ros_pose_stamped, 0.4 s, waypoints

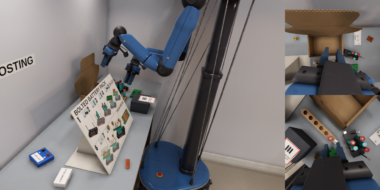R 406 19 116, 22 30 -93, 82 -58 0, 26. L 537 119 254, 42 -8 -90, -20 -98 0, 26. Base. Camera 119 1269 652, 13 -89 -44, -98 -19 10
right_pose: {position: {x: 0.4058, y: 0.0191, z: 0.1163}, orientation: {x: -0.873, y: -0.451, z: -0.167, w: 0.084}}
right_gripper: {position: 0.0261}
left_pose: {position: {x: 0.5375, y: 0.1186, z: 0.2541}, orientation: {x: 0.971, y: -0.101, z: 0.217, w: 0.021}}
left_gripper: {position: 0.0262}
base: {forward: 0.0000, left: 0.0000, turn_left: 0.000}

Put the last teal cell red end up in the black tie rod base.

right_pose: {position: {x: 0.4081, y: 0.0317, z: 0.1121}, orientation: {x: -0.850, y: -0.494, z: -0.158, w: 0.091}}
left_pose: {position: {x: 0.5373, y: 0.1187, z: 0.2542}, orientation: {x: 0.971, y: -0.101, z: 0.217, w: 0.021}}
